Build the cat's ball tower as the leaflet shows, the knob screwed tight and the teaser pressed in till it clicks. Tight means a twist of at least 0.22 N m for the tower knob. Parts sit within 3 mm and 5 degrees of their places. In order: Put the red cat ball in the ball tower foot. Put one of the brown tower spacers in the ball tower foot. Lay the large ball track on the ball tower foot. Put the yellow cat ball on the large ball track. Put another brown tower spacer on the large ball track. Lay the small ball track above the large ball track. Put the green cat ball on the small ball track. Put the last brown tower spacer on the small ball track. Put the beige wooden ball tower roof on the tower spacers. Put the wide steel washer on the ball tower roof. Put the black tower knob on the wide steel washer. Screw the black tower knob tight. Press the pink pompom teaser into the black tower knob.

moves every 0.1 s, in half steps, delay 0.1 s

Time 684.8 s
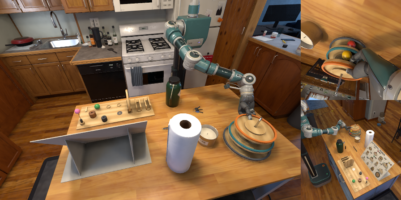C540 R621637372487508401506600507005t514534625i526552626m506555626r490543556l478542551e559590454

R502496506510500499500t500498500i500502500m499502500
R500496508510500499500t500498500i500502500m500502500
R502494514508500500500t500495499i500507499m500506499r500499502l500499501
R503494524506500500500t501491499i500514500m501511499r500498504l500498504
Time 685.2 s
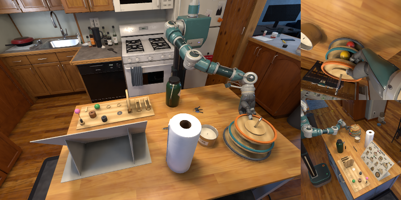C540 R621637372487515402507599514010t514531625i525556626m504557626r490543556l478542551e559589454

R504492536t501488499i499516499m501515499r500499503l501497504e488494495
R502488545502502499500t501485500i499516499m502517500r500499506l501499505
R499478550503506495500t500483500i498517499m501518500r500499505
R495462547504514491500t500484500i499517500m501516500r500500504l500500503
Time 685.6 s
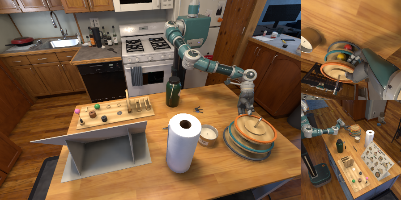C540 R621636379487518402507598517038t515520624i525572626m505572625r490541560l478539555e556588452

R482438540506524486500t500491500r500500502
R469418531509536479500r500500502l500500502
R455404525511546472500
R445398518511552466500
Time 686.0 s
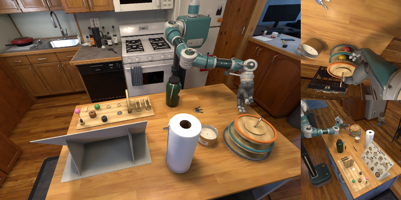C540 R618625387474524406520596519068t515505624i524588626m506588625r490541565l478539558e551585450

R435400512513556463500l501500501
R429406507511556459500
R423416505511556457500
R418426502510554456500e438484493
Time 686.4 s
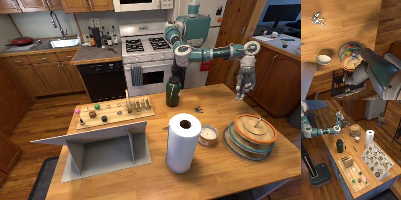C540 R604606390451541423551585514068t515505624i524588626m506588625r490541566l479539559e542579447

R413436502510550456500e427492498
R410444498510548454500e422502503
R403454496509548452500e415512509
R396462494505546453500e409516515
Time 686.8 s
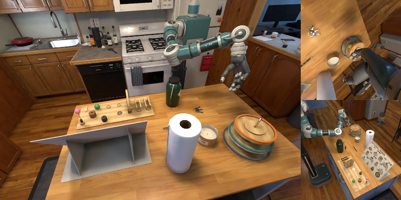C540 R586594391445564446577563496068t515505624i524588626m506588625r490541566l479539559e527578447

R389470490502546456500
R382474485498548457500
R373480484495550460500
R368486483495552460500
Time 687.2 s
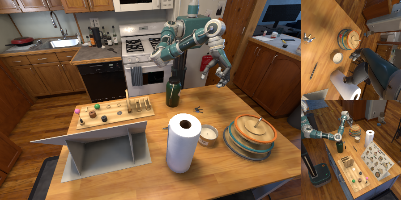C540 R564588389455582464589535469068t515505624i524588626m506588625r490541566l479539559e508582451

R368492489496554462500
R370500495497554461500
R372508503501554460500
R376516510503554460500
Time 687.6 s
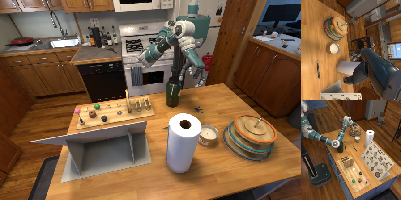C540 R537587387469592476577509437068t515505624i524588626m506588625r490541566l479539559e489587462

R380522515504556462500
R385526518504556463500
R390526516504554462500
R396524515499552459500
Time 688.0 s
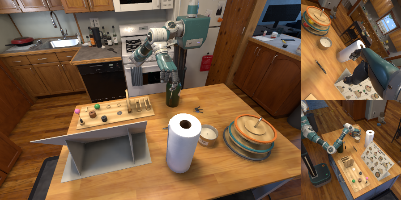C540 R510593390493599488542492410068t515505624i524588626m506588625r490541566l479539559e471592481

R397522512492552458500
R399520510489552460500
R395522511487552460500
R392528516485554463500
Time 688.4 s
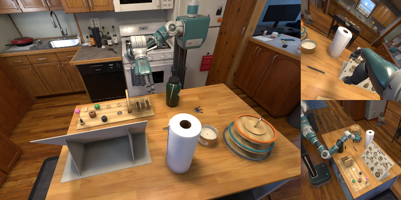C540 R491597391515597483508481402068t515505624i524588626m506588625r490541566l479539559e463595493

R386534524486556464500
R382538531486556466500
R380544540489556468500
R380550546490556472500
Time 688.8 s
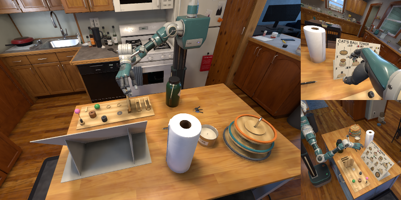C540 R469604394530588464464475410068t515505624i524588626m506588625r490541566l479539559e463606508

R384554553491556476500
R388556559492554477500
R394558565494552479500
R397560568495552481500e534542534
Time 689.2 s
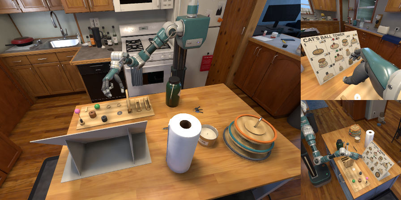C540 R444614404529579446429480433068t515505624i524588626m506588625r490541566l479539559e470619517

R402564573495552483500e534538532
R410564577496550485500
R420562577496546487500
R429558574497542488500
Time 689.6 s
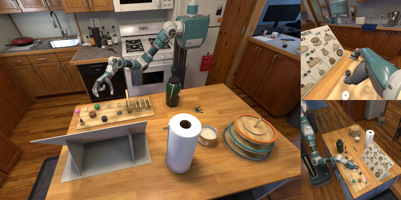C540 R423626418517574435408489463068t515505624i524588626m506588625r490541566l479539559e477627525

R440554569499536490500
R449548562500532492500
R458544558500530494500
R463542552498528494500
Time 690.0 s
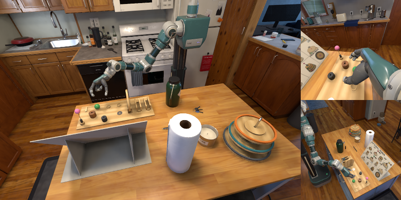C540 R409637432505572431401496489068t515505624i524588626m506588625r490541566l479539559e483632528

R469542538499522496500
R474540524499518496500
R481538507499512498500
R490530494499508498500e500498485
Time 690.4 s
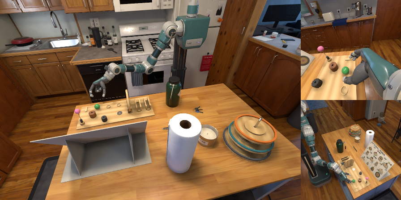C540 R401646440496571430400499505068t515505624i524588626m506588625r490541566l479539559e488635527

R498518492
hold
hold
R502498501
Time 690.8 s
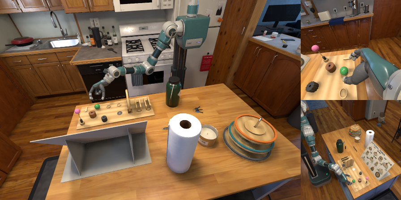C540 R400650439494571430400500509068t515505624i524588626m506588625r490541566l479539559e488635525

hold
hold
hold
R504498499
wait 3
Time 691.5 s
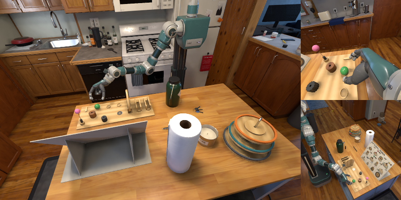C540 R400650438494571430400500509068t515505624i524588626m506588625r490541566l479539559e488635525

R503510495502500499500t500506500i500496500m500495500
R504524486
R504534478504500499500t500506500i500496500m500495500
R505536474t500505500i500495500m500495500
R502532477502500499500t500504500m500495500
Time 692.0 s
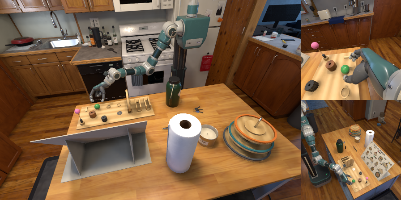C540 R400654436495573431400501508059t515511624i524585626m506584625r490541566l479539559e489636523

R502526479502500499500t500504500i500495500m500495500
R500518485t500504500i500495500m500495500
R501512487t500504500i500495500m500495500
R502506493t500504500i500495500m500495500
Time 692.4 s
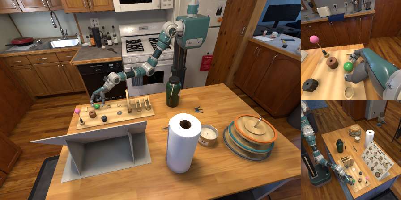C540 R400660431495574433400501508048t515515624i524579626m506578625r490541566l479539559e489635519

Rt500504500i500495500m500495500
Rt500504500i500495500m500495500
Ri500494500m500495500
Rt500504500i500494500m500495500
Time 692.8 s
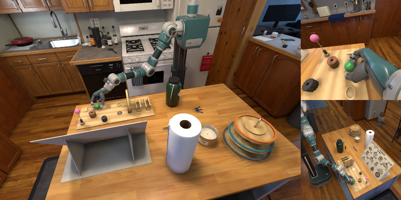C540 R401661430495574433400501508038t515520624i524573626m506572625r490541566l479539559e489635518

Rt500504500i500494500m500495500
Rt500502500i500498500m500499500
Rt500507499i499496499m500498499r500500499l500500499
Rt501513497i499494498m500496498r500500497l500500497
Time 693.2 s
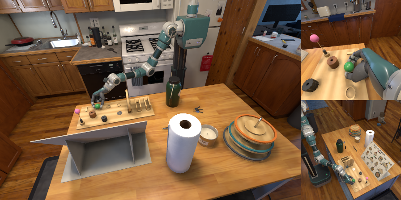C540 R400661430495574433400501508034t515521625i524570626m506569626r490541566l479539559e489635518

Rt501515497i499493498m500494498
Rt501516497i499491498m500493498r500500497
Rt501515497r500500497l501501498
Rl501501498
Rm500493498r500500497l501501498
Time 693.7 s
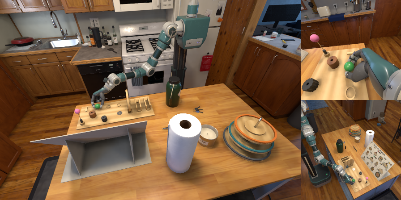C540 R401661430495574433400501508031t515523624i524569626m506568625r490540561l479540556e489635518

R502496501r500500497l500500498
R504484501500498500500
R510470497501496498500t502515497r500501497l500500498
R518460489507492494500
R529456479510486491500
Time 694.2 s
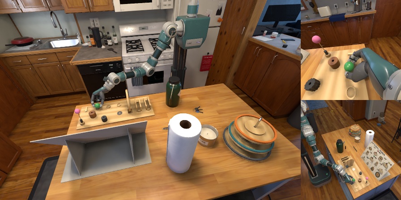C540 R401659430496574433400501507031t515522624i524569626m506568625r490541558l479540553e488635518

R543452469515478487500r499501499l500501499
R554454462518474482500
R560456456519472480500
R567458450521472479500r500501499l500501499
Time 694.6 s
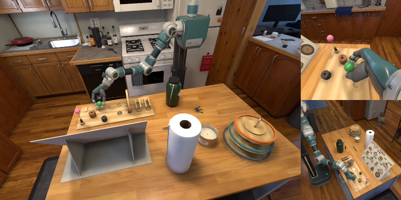C540 R409650424511580441401510495031t515522624i524569626m506568625r490542557l478541552e483630515

R574460446523474479500
R579462442525476478500
R585464441525478478500
R588466438523480479500
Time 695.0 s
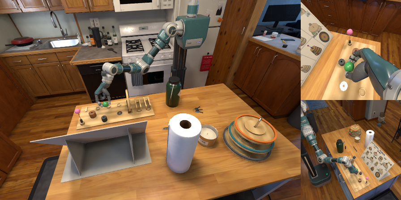C540 R424643414532585458406526480031t515522624i524569626m506568625r490543556l478542551e477622505

R591468439521484479500
R593470439521488479500
R596474442520490482500
R598476441518492484500
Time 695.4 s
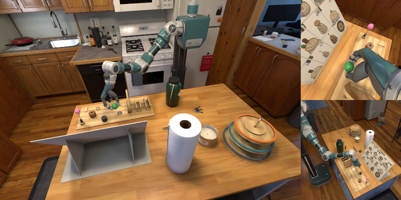C540 R446635400550584478414545476031t515522624i524569626m506568625r490543556l478542551e479612486

R601478445517494485500
R601478447515496487500
R604482448514496490500
R606482447512496492500
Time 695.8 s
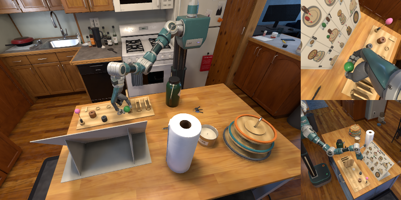C540 R463631390557581489419554478031t515522624i524569626m506568625r490543556l478542551e485607475

R606482449512494497500
R607484451511492501500
R610484455509492502500
R611484460507492504500
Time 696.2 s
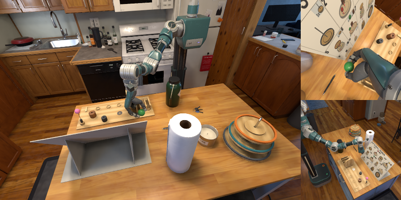C540 R485628379559581499421558480031t515522624i524569626m506568625r490543556l478542551e496600463

R613486466507492504500
R614486470505492505500
R616486476505492505500
R617488482504492507500
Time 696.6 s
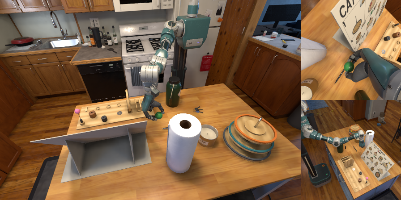C540 R507625371557582506420557478031t515522624i524569626m506568625r490543556l478542551e510595455

R620488485502492508500
R621488487500494508500
R620488489497496511500
R620488489492498517500
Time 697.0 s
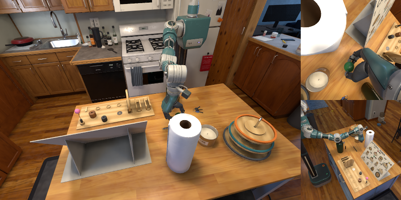C540 R531622368551585511419552475031t515522624i524569626m506568625r490543556l478542551e524591451

R620488491487498520500
R621488493482500524500
R620490499478498525500
R619490504476496525500
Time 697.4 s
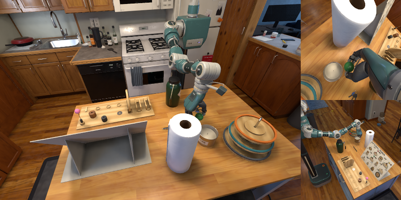C540 R558620364537593502412535470031t515522624i524569626m506568625r490543556l478542551e543590450

R615492511474496524500e561508512
R610492515472494525500e554510516
R602494517469492523500e542514515
R596496517469490521500e530510512
